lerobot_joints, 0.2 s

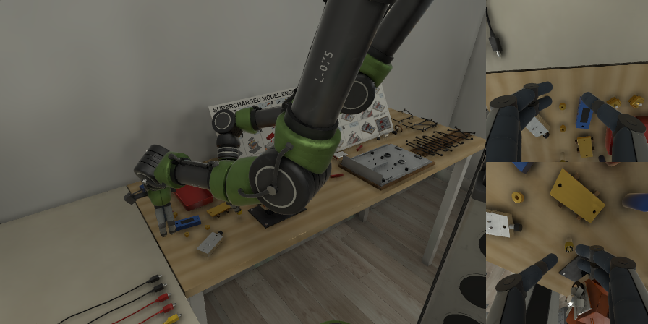R joints -23 19 57 40 -88 86, 462 14 842, -16 -7 -99, 42 -91 0, 26, tips 0 -22 145, 12 20 146, -12 21 146. L joints 3 8 73 27 -49 135, 565 207 842, 0 0 -100, 87 -49 0, 42, tips 0 30 145, 12 -29 146, -12 -29 147. Torso joints 782. Base. Camera -36 601 1421, 55 -68 -50, -79 -61 -3
{"right_j1.pos": -22.7, "right_j2.pos": 19.2, "right_j3.pos": 56.8, "right_j4.pos": 39.7, "right_j5.pos": -88.1, "right_j6.pos": 85.7, "right_grip.pos": 21, "right_thumb_x.pos": 0.0, "right_thumb_y.pos": -22.2, "right_thumb_z.pos": 145.4, "right_index_x.pos": 11.5, "right_index_y.pos": 20.4, "right_index_z.pos": 146.3, "right_middle_x.pos": -11.5, "right_middle_y.pos": 21.3, "right_middle_z.pos": 146.3, "left_j1.pos": 2.8, "left_j2.pos": 8.0, "left_j3.pos": 72.9, "left_j4.pos": 27.2, "left_j5.pos": -48.8, "left_j6.pos": 135.5, "left_grip.pos": 33, "left_thumb_x.pos": 0.0, "left_thumb_y.pos": 30.0, "left_thumb_z.pos": 145.1, "left_index_x.pos": 11.5, "left_index_y.pos": -28.7, "left_index_z.pos": 146.5, "left_middle_x.pos": -11.5, "left_middle_y.pos": -28.6, "left_middle_z.pos": 146.6, "t1.pos": 782.0, "forward.pos": 0.0, "left.pos": 0.0, "turn_left.pos": 0.0}

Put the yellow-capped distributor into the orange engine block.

{"right_j1.pos": -22.6, "right_j2.pos": 21.5, "right_j3.pos": 49.6, "right_j4.pos": 39.6, "right_j5.pos": -84.7, "right_j6.pos": 82.8, "right_grip.pos": 20, "right_thumb_x.pos": 0.0, "right_thumb_y.pos": -22.7, "right_thumb_z.pos": 145.2, "right_index_x.pos": 11.5, "right_index_y.pos": 20.5, "right_index_z.pos": 146.4, "right_middle_x.pos": -11.5, "right_middle_y.pos": 21.1, "right_middle_z.pos": 146.8, "left_j1.pos": 2.8, "left_j2.pos": 8.1, "left_j3.pos": 72.8, "left_j4.pos": 27.1, "left_j5.pos": -48.8, "left_j6.pos": 135.4, "left_grip.pos": 33, "left_thumb_x.pos": 0.0, "left_thumb_y.pos": 30.2, "left_thumb_z.pos": 145.1, "left_index_x.pos": 11.5, "left_index_y.pos": -28.0, "left_index_z.pos": 146.4, "left_middle_x.pos": -11.5, "left_middle_y.pos": -28.7, "left_middle_z.pos": 146.5, "t1.pos": 781.9, "forward.pos": 0.2, "left.pos": -0.1, "turn_left.pos": 0.0}
